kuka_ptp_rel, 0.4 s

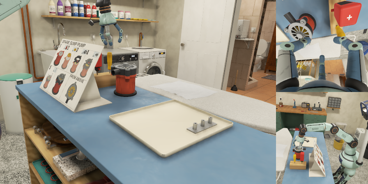R joints -12 45 44 -9 77 -33, 683 105 262, 19 -9 -98, 69 72 6, 70, tips 0 -43 147, 37 22 147, -37 22 147. Torso joints 312. Base. Camera -4 -854 358, 65 70 -31, 74 -67 4

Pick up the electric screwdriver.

PTP_REL {A1 -3.07, A2 -0.13, A3 -2.17, A4 3.50, A5 6.27, A6 32.29}
